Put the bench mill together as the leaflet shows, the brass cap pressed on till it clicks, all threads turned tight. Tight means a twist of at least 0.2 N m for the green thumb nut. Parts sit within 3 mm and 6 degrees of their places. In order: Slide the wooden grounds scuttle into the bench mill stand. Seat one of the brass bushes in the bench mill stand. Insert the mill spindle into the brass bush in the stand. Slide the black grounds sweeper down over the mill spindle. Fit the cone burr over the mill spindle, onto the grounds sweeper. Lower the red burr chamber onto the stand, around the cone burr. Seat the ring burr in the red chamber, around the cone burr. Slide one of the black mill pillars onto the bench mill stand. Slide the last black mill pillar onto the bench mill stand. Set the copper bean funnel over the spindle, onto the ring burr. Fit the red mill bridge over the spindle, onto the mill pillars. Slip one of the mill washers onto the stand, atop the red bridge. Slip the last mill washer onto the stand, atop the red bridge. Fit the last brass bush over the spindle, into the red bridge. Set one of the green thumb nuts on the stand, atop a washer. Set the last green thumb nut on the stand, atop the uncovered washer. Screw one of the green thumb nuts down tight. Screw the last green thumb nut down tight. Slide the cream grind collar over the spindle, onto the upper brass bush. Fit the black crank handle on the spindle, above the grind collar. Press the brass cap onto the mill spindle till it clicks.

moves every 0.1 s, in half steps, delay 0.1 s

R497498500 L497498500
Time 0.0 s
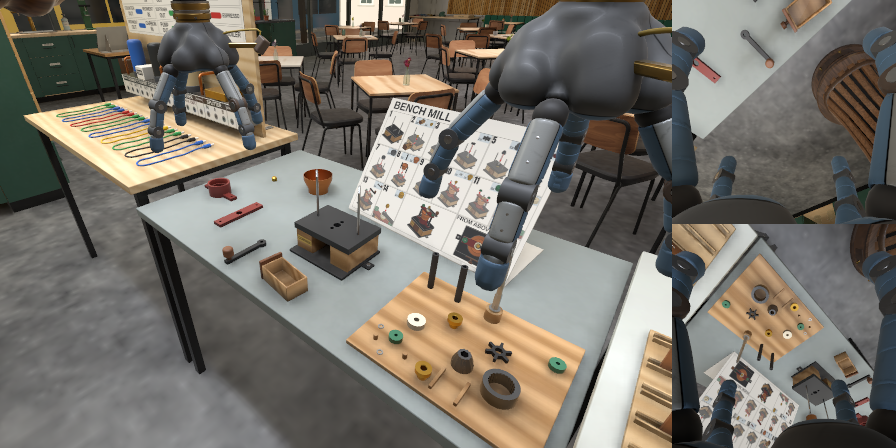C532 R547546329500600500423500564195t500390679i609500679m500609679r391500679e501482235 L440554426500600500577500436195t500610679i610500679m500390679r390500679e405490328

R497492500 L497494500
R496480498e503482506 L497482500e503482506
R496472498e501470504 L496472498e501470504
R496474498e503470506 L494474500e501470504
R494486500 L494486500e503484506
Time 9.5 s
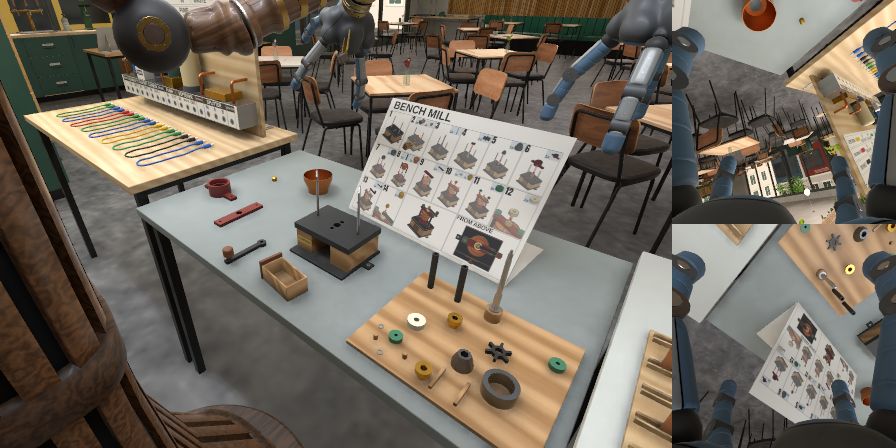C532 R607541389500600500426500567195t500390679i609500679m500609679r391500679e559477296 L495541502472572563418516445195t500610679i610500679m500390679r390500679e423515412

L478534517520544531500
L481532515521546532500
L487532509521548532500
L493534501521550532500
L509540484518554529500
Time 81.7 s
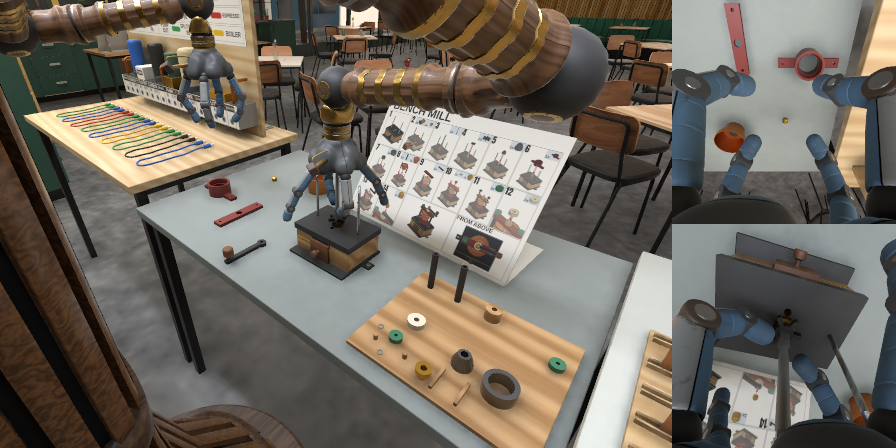C532 R499610449500600500469500595042t500469663i632500669m500530663r368500669e565521371 L412574520500600500400500494088t500554679i554500679m500446679r447500679e315516485

Ri505500495r490500491
Ri506500495r491500493
hold
Ri505500496
Ri505500496
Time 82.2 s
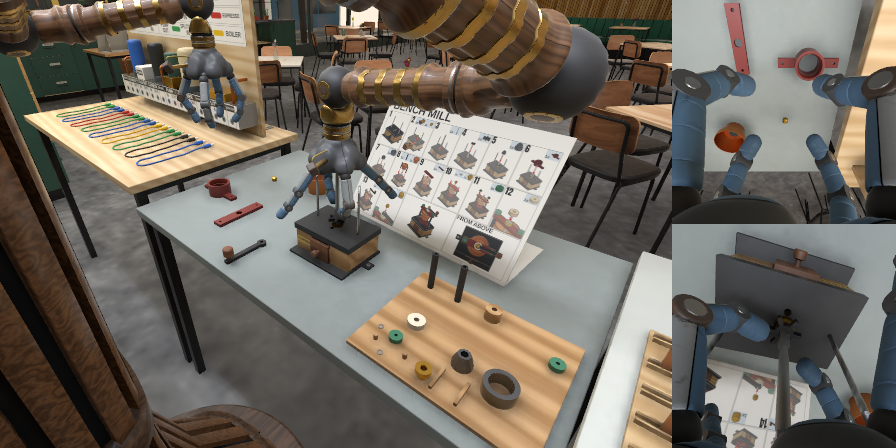C532 R499610449500600500469500595048t500466663i639500664m500534663r354500658e565521371 L412574520500600500400500494088t500554679i554500679m500446679r447500679e315516485

Ri505500496
Ri505500496
R500494497i505500496
R500476497
R500452497
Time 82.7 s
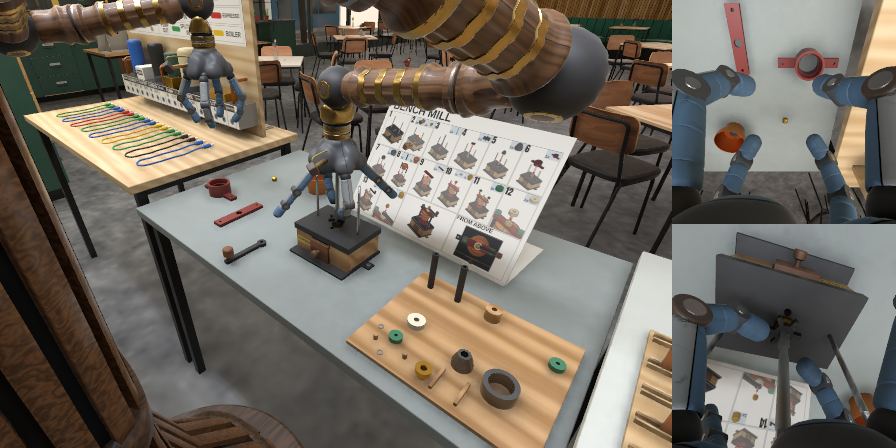C532 R499609449500600500469501595048t500466663i645500659m500534663r354500658e566520371 L412574520500600500400500494088t500554679i554500679m500446679r447500679e315516485

R500426497500498500500r500500499e514462506
R504408496i502500498e517452507
R507400496500498500500r499500499e518446505
R512398492500496500500
R522400488500494500500i503500497
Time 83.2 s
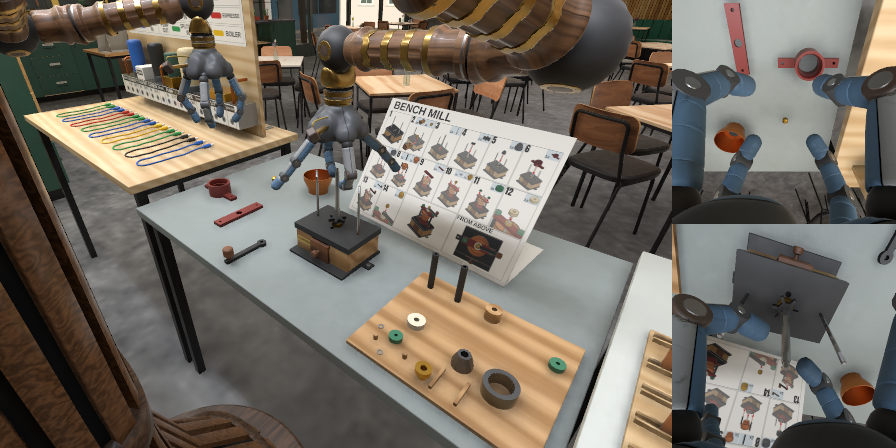C532 R500587449501600501468500595048t500466663i644500660m500534663r354500657e571508371 L412574520500600500400500494088t500554679i554500679m500446679r447500679e315516485

R533408483499490501500
R554432473499484501500e528454462
R573462464499478501500e533462438
R582498453500474500500
R578526443499472499500
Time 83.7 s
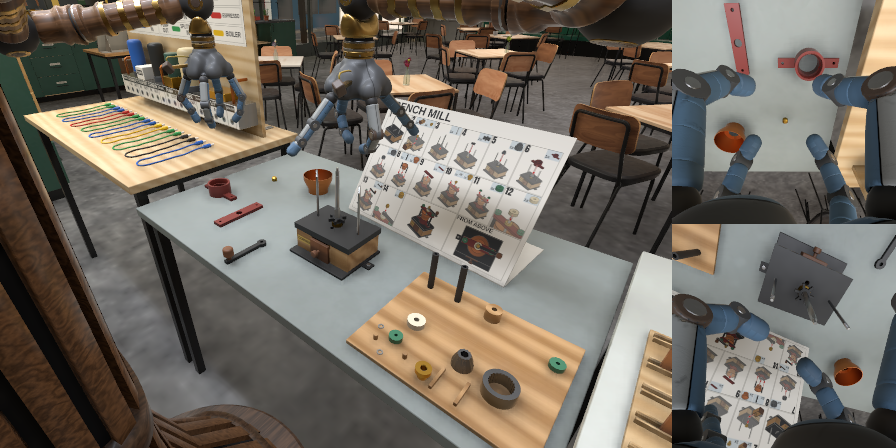C532 R514569442500600501454499589048t500466663i644500660m500534663r354500657e579498356 L412574520500600500400500495088t500554679i554500679m500446679r447500679e315516485

R567538431499472499500
R558536424500474500500e518502406
R551536416500474500500e514498404
R544536412499474499500e509498406
R539534409499474499500e504498408
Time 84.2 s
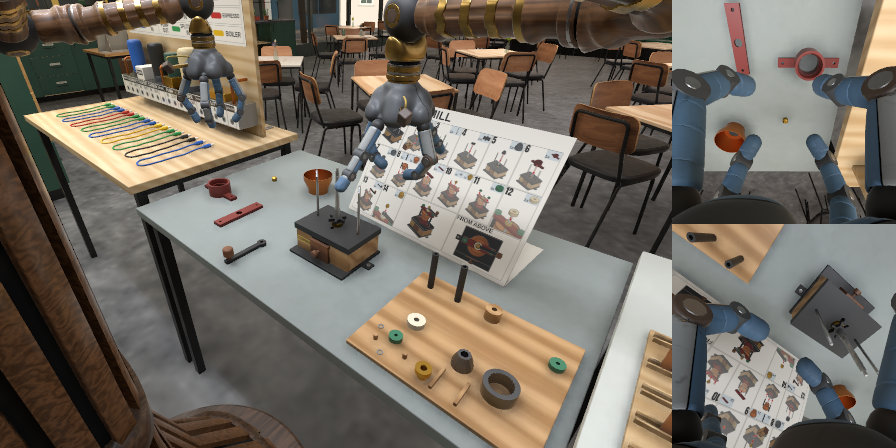C532 R531580423500600500432500573048t500466663i644500660m500534663r354500657e583499329 L412574520500600500400500494088t500554679i554500679m500446679r447500679e315516484

R535534407500476500500e500494404
R534534406500476500500
R531532405499476501500
R528532405497476500500
R528534405499476499500
